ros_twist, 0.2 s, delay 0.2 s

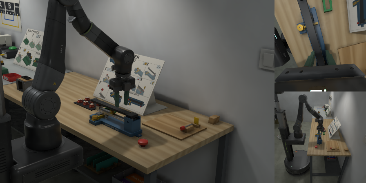R 426 -65 119, 2 9 -100, 98 -18 1, 37. Base. Camera -596 -1212 668, 67 68 -30, 72 -70 2

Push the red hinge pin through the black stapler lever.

twist: {linear: {x: 0.055, y: -0.117, z: 0.008}, angular: {x: 0.33, y: -0.14, z: -0.62}}
gripper: {position: 0.036}
cmd_vel: {linear: {x: 0.000, y: 0.000}, angular: {z: 0.00}}
